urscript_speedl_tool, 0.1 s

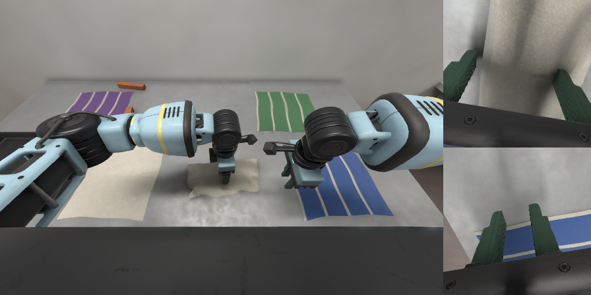R 193 423 182, 0 100 -1, 0 1 100, 27. L 7 486 249, -2 100 0, 12 0 -99, 86. Base. Head 0 55. Camera 1312, 0 82 57, 100 0 0

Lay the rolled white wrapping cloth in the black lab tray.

speedl(in_tool([0.000, 0.000, 0.000, 0.00, 0.00, 0.00]), a=5) # right
rq_move(191) # right
speedl(in_tool([-0.002, 0.000, 0.031, 0.00, 0.00, 0.00]), a=5) # left
rq_move(56) # left
set_base([0.000, 0.000, 0.00])
set_head([0.00, 0.00])
